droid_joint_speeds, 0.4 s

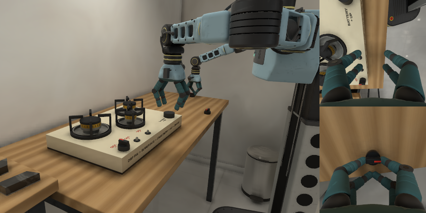R joints 65 81 -90 68 96 -65 8, 397 -602 26, 0 0 -100, 92 -39 0, 26, tips 18 -20 130, 19 22 131, -19 5 126, -19 -6 126. L joints 91 63 -94 118 89 -87 39, 419 233 163, 0 -1 -100, -96 28 0, 49, tips 19 32 131, 19 -32 131, -19 -32 131, -19 32 131. Torso joints 710. Base. Camera 296 956 361, 21 -94 -28, -97 -22 3

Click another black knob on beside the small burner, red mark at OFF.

[0.09, 0.11, 0.06, 0.24, -0.10, -0.14, 0.13, 0.90, 0.000, 0.000, 0.000, 0.000, 0.000, 0.000, 0.000, 0.000, 0.000, 0.000, 0.000, 0.000, 0.00, 0.00, 0.00, 0.00, 0.00, 0.00, 0.00, 0.56, 0.000, 0.000, 0.000, 0.000, 0.000, 0.000, 0.000, 0.000, 0.000, 0.000, 0.000, 0.000, 0.000, 0.000, 0.000, 0.000]
